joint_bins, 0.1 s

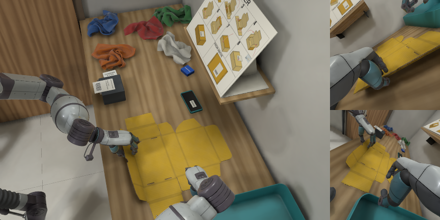R joints 82 41 -43 82 92 -86 -58, 782 -233 131, 0 0 -100, 6 100 0, 26, tips 24 26 134, 25 91 135, 8 54 93. L joints 56 36 -58 133 -2 -94 66, 588 52 42, 23 1 -97, -97 -4 -23, 18, tips 22 -38 153, 30 -77 155, 6 -77 155. Torso joints 442. Base. Camera 549 -699 1239, 16 61 -78, 96 -26 0

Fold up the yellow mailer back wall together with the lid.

128 128 128 128 128 128 128 56 128 128 128 128 128 128 128 128 128 128 128 128 128 128 128 128 24 128 126 128 128 129 128 128 129 128 128 128 128 128
